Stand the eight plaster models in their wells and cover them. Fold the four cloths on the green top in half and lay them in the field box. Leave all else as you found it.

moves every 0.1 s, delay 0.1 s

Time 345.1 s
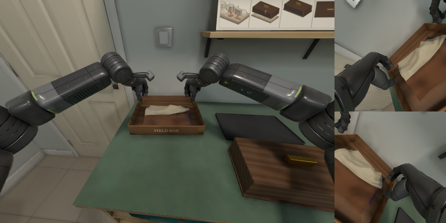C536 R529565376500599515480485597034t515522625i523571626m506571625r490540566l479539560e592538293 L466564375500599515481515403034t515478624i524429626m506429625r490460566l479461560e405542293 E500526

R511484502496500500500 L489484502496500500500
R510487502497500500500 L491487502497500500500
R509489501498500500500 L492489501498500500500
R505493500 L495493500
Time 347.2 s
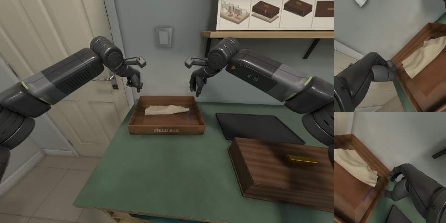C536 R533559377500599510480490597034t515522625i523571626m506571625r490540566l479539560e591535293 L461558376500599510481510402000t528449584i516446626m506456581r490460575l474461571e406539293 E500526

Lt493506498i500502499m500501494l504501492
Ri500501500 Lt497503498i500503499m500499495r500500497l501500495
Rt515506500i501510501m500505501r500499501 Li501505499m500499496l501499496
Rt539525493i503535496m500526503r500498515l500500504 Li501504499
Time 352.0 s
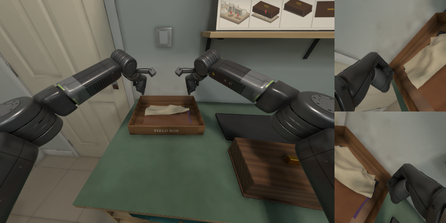C536 R529568391508599512479490597000t521544580i517547624m506544575r490540566l478539560e577538299 L464569390492599512480510403000t521456580i518454624m506456574r490460566l477461560e418542298 E500526

R499503503 L501502502501500501500
R499503502 L501503502
R499503502501500499500 L501503502
R499503503 L501503503
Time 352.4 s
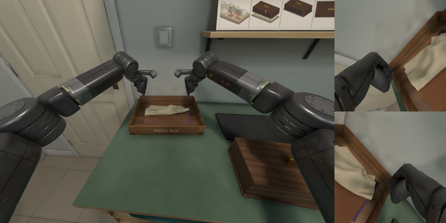C536 R529570393508599513479489597000t521544580i517547624m506544575r490540566l478539560e576539299 L464570392491599513480511403000t521456580i518454624m506456574r490460566l477461560e419542299 E500526

R499503502 L501503502
R499503502 L501504502
R499503502 L501504502500500501500
R499503502 L502503502
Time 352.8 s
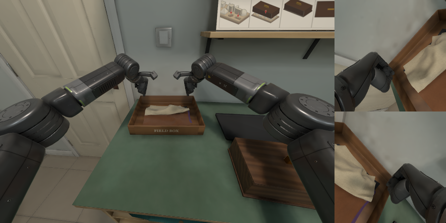C536 R528572394509599513479489597000t521544580i517547624m506544575r490540566l478539560e574540300 L465572393491599512479510403000t521456580i518454624m506456574r490460566l477461560e421543299 E500526

R499503502500500499500 L501503502
R499503502 L500503502501500500500
R498503502 L501503501
R499503502501500500500 L501503501
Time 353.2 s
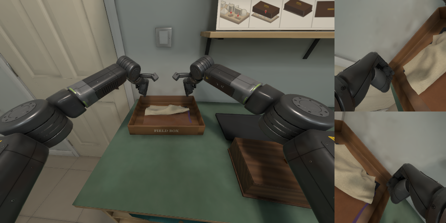C536 R528574396510599513479490597000t521544580i517547624m506544575r490540566l478539560e572541300 L465574395490599513479511403000t521456580i518454624m506456574r490460566l477461560e422544300 E500526

R499504501 L501503501
R500504501 L501504501
R499503501 L501504501
R499503501 L501504501
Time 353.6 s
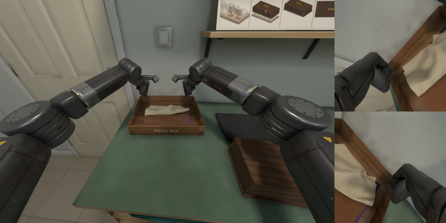C536 R528576397510599513479489597000t521544580i517547624m506544575r490540566l478539560e571542301 L465576396490599513479511403000t521456580i518454624m506456574r490460566l477461560e423545300 E500526

R499504501 L501504501
R499504501 L501504501501500501500
R499504501 L501503502
R499504501 L501503501
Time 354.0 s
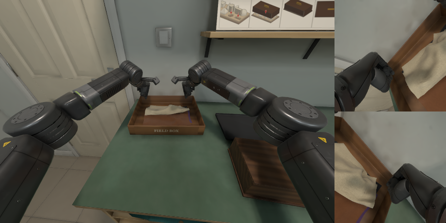C536 R527578398510599513479489597000t521544580i517547624m506544575r490540566l478539560e570543301 L466579397489598514479511403000t521456580i518454624m506456574r490460566l477461560e424546301 E500526

R499504501 L500504501
R499504501 L500504501
R499503501501500500500 L501504500
R500503500 L501504500
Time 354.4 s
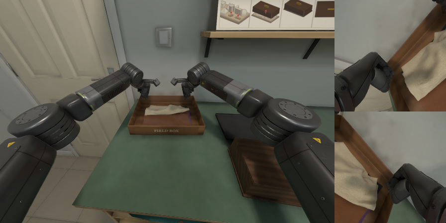C536 R527580399510599514479489597000t521544580i517547624m506544575r490540566l478539560e568544302 L466581398489598514479511403000t521456580i518454624m506456574r490460566l477461560e425548301 E500526

R500504500 L501504500
R500504501 L501504500
R499504501 L501504501
R498504500 L500504501
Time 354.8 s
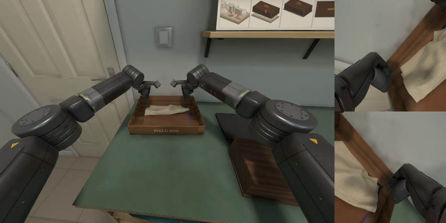C536 R526583400510599514479488597000t521544580i517547624m506544575r490540566l478539560e568546302 L466583399489598514479511403000t521456580i518454624m506456574r490460566l477461560e426549301 E500526

R499505499 L500503500
R500504500 L501503500
R500504500 L501504500
R499504500 L500505500
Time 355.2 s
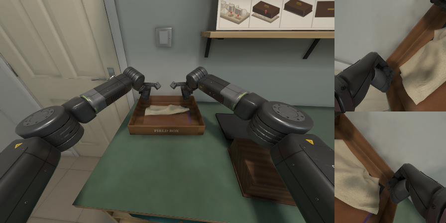C536 R526585401510599514479488597000t521544580i517547624m506544575r490540566l478539560e567547302 L467585399489598514479511403000t521456580i518454624m506456574r490460566l477461560e427550301 E500526

R499504500 L500505500
R499504500 L501504500
R500504499 L501504499
R500504499 L500504499
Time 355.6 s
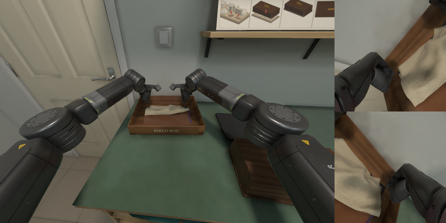C536 R526587401510599514479488597000t521544580i517547624m506544575r490540566l478539560e566548302 L467588400489598514479511403000t521456580i518454624m506456574r490460566l477461560e427551302 E500526

R500505500501500500500 L500504500
R499505500 L500504500e504500501
R499505499 L501504499
R499504499 L501503499501501500500
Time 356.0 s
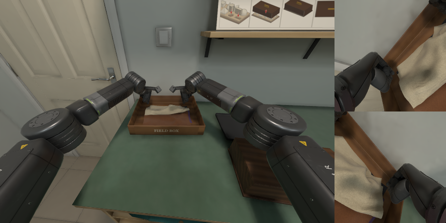C536 R525590402510598515479488597000t521544580i517547624m506544575r490540566l478539560e566549302 L467590400489598514479511403000t521456580i518454624m506456574r490460566l477461560e427551302 E500526

R500504499 L501504499
R500504499 L500505499
R500502499
hold
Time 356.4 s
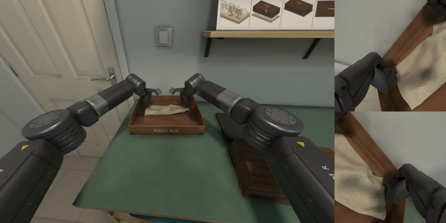C536 R525592402510598515479488597000t521544580i517547624m506544575r490540566l478539560e565550303 L467592401489598515479512403000t521456580i518454624m506456574r490460566l477461560e427553302 E500526

hold
R500499498
L500499499
L500500499
R500501498 L500501498
R500502497 L501502498
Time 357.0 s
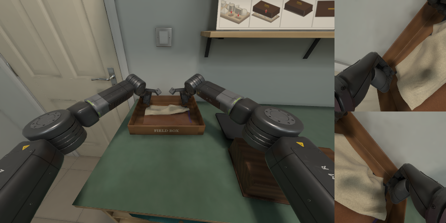C536 R525592402510598515479488597000t521544580i517547624m506544575r490540566l478539560e565551303 L467593401490598515478512403000t521456580i518454624m506456574r490460566l477461560e427553302 E500526

R500504496 L500503498
R500504496 L500504498500499499500
R500504497 L500504498
R500503497 L500502498
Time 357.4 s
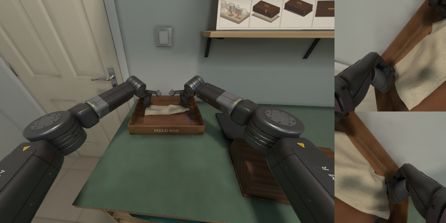C536 R525595401510598515479487597000t521544580i517547624m506544575r490540566l478539560e567551302 L467595400490598514479512403000t521456580i518454624m506456574r490460566l477461560e427554302 E500526

L500500498
hold
hold
L500499499
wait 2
L500499498
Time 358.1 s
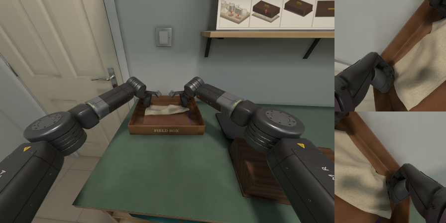C536 R525595401510598515479488597000t521544580i517547624m506544575r490540566l478539560e567552302 L467595400490598514479512403000t521456580i518454624m506456574r490460566l477461560e427554302 E500526

R501499498
L500500498
hold
R500500499 L500500499
L499500499
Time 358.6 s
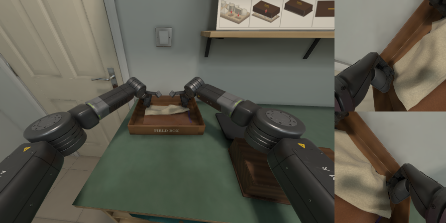C536 R525595401510598515479488597000t521544580i517547624m506544575r490540566l478539560e567552302 L467596400490598514479512403000t521456580i518454624m506456574r490460566l477461560e427555302 E500526

hold
hold
L500499498
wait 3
R500500498 L500500498
R501501498 L500502498
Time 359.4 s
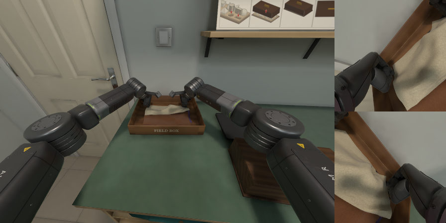C536 R525596401510598515479488597000t521544580i517547624m506544575r490540566l478539560e567552302 L467596400490598514479512403000t521456580i518454624m506456574r490460566l477461560e426555301 E500526

hold
L499501499
Li499498501
R500500499
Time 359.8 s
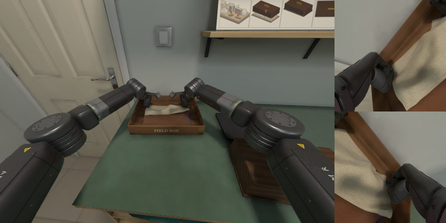C536 R525596401510598515479488597000t521544580i517547624m506544575r490540566l478539560e567552302 L467597400490598515479512403000t521456580i518454624m506456574r490460566l477461560e426555302 E500526

L500501498
R500500498 Li499498501
R500499498i500501500
Li499498501
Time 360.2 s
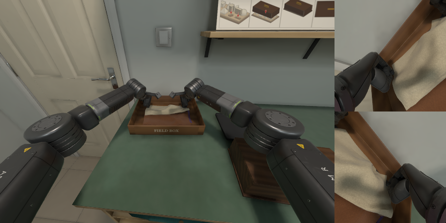C536 R525597401510598515479487597000t521544580i517547624m506544575r490540566l478539560e567552303 L467597400490598515479512403000t521456580i517453624m506456574r490460566l477461560e426555302 E500526

hold
Li499497501
hold
R500500499
R500501499i499503501 L500500499
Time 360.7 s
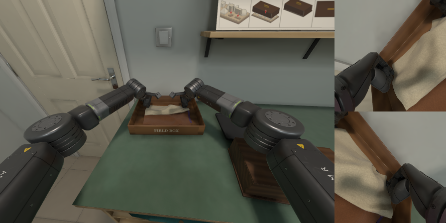C536 R525597401510598515479488597000t521544580i518546624m506544575r490540566l478539560e567553303 L467597400490598515479512403000t521456580i517452624m506456574r490460566l477461560e426555302 E500526

hold
Ri499504501
R501501500i499504501 L499501500
R501501501 L499501501
R501500501 L500500502
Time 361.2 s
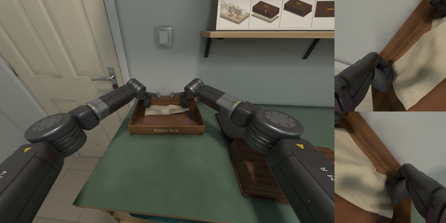C536 R525597402510598515479487597000t521544580i518546624m506544575r490540566l478539560e567553303 L467597401490598515479512403000t521456580i517452625m506456574r490460566l477461560e427555302 E500526

R501500502 L500501502
R502500502i499505502 L500501502
R502501502i499506502 L500501502
R502501502 L501500502i499497501
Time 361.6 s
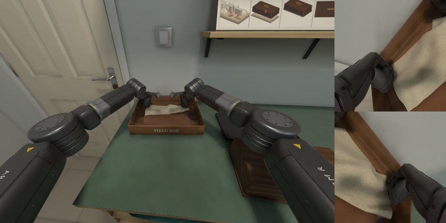C536 R526597403510598515479487597000t521544580i517547624m506544575r490540566l478539560e565553303 L467597402490598515479512403000t521456580i517453624m506456574r490460566l477461560e429556302 E500526

R501501502i499505501 L501501502
R501501502 L500501502
R502501501500500499500 L500501502
Ri499506502
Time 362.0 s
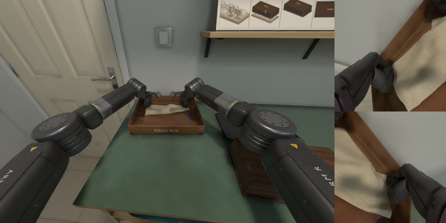C536 R526597404510598515478487597000t521544580i517547624m506544575r490540566l478539560e563553303 L467597403490598515479512403000t521456580i517453624m506456574r490460566l477461560e430556303 E500526

hold
Li499496501
hold
hold
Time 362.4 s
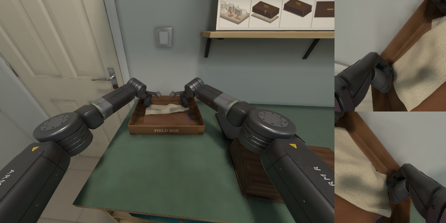C536 R526597404510598515478487597000t521544580i517550625m506544575r490540566l478539560e563553303 L467597403490598515479512403000t521456580i517453624m506456574r490460566l477461560e431556303 E500526

Ri500503501
R502501499i500502500 L500500499
R504501499
R505500499i499501500 L499500499i499495501
R505500499i500499500
R505500499i500499500
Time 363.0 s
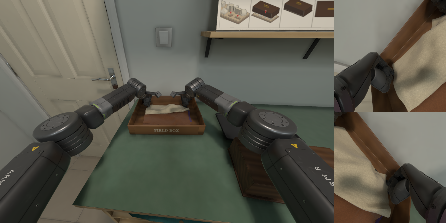C536 R527597404510598515478487597000t521544580i517550625m506544575r490540566l478539560e564553303 L467597403490598515479512403000t521456580i517453624m506456574r490460566l477461560e430556302 E500526

R505499499i500498499 Li499494502
R505499499i500499500
R504499499
R503499498 L499500499
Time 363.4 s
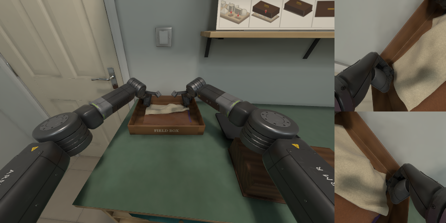C536 R529597404510598515479488597000t521544580i517548625m506544575r490540566l478539560e565553303 L466597403490598515479512403000t521456580i517450625m506456574r490460566l477461560e430555302 E500526

R503499498 Li499498501
R503499499 L499500499i500499500
R503499499
R503500498 Li500501500
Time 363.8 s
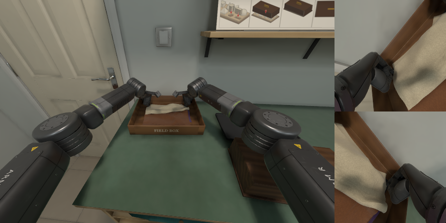C536 R530597404510598515479488597000t521544580i517548625m506544575r490540566l478539560e566553303 L466597403490598515479512403000t521456580i517449625m506456574r490460566l477461560e430555302 E500526

R503499498
R503499498 Li500503499
hold
hold
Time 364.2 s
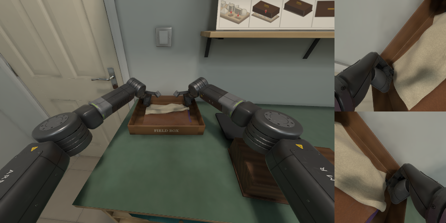C536 R531597404510598515478488597000t521544580i517548625m506544575r490540566l478539560e567553303 L466597403490598515479512403000t521456580i517450625m506456574r490460566l477461560e430555302 E500526

Li500502500
L499499498i500502499
R500495499 L499496499
R500492499 L500493499
